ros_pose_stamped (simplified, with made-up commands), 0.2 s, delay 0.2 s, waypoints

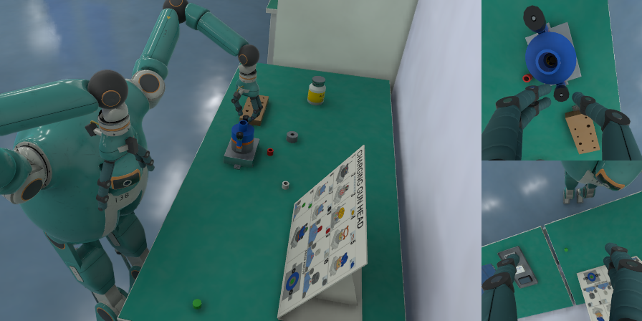R 322 -187 395, 0 0 -100, 0 100 0, 126, tips 0 -75 146, 12 74 147, -12 74 147. L 263 516 147, 0 0 -100, -100 9 0, 31, tips 0 25 146, 12 -24 147, -12 -24 147. Base. Camera 867 -711 1067, -35 69 -64, 88 47 3
right_pose: {position: {x: 0.3223, y: -0.1868, z: 0.3949}, orientation: {x: 0.000, y: 1.000, z: 0.000, w: 0.002}}
right_gripper: {position: 0.1261}
right_thumb: {thumb_x: 0.0000, thumb_y: -0.0749, thumb_z: 0.1456}
right_index: {index_x: 0.0115, index_y: 0.0736, index_z: 0.1467}
right_middle: {middle_x: -0.0115, middle_y: 0.0736, middle_z: 0.1467}
left_pose: {position: {x: 0.2625, y: 0.5156, z: 0.1469}, orientation: {x: -0.675, y: 0.738, z: 0.000, w: 0.002}}
left_gripper: {position: 0.0314}
left_thumb: {thumb_x: 0.0000, thumb_y: 0.0247, thumb_z: 0.1455}
left_index: {index_x: 0.0115, index_y: -0.0236, index_z: 0.1468}
left_middle: {middle_x: -0.0115, middle_y: -0.0239, middle_z: 0.1467}
base: {forward: 0.0000, left: 0.0000, turn_left: 0.000}

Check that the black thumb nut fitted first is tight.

right_pose: {position: {x: 0.3210, y: -0.1868, z: 0.3953}, orientation: {x: 0.000, y: 1.000, z: 0.000, w: 0.002}}
left_pose: {position: {x: 0.2720, y: 0.4980, z: 0.1769}, orientation: {x: -0.742, y: 0.670, z: 0.000, w: -0.002}}
left_gripper: {position: 0.0316}
left_thumb: {thumb_x: 0.0000, thumb_y: 0.0237, thumb_z: 0.1455}
left_index: {index_x: 0.0115, index_y: -0.0242, index_z: 0.1466}
left_middle: {middle_x: -0.0115, middle_y: -0.0244, middle_z: 0.1465}
base: {forward: -0.0001, left: 0.0001, turn_left: 0.000}
